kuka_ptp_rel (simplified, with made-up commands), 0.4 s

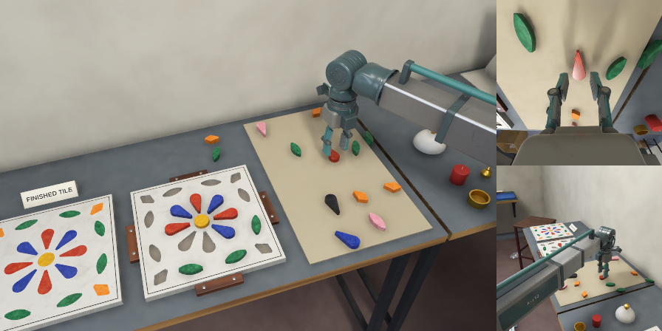R joints -20 92 110 117 0 -93 24, 695 231 49, 0 0 -100, -7 -100 0, 38. Torso joints 557. Base. Camera 69 776 780, 65 -30 -70, -46 -89 -4

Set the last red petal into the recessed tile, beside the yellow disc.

PTP_REL {A1 0.01, A2 -1.47, A3 -0.3, A4 -0.3, A5 0.00, A6 1.48, A7 0.48}
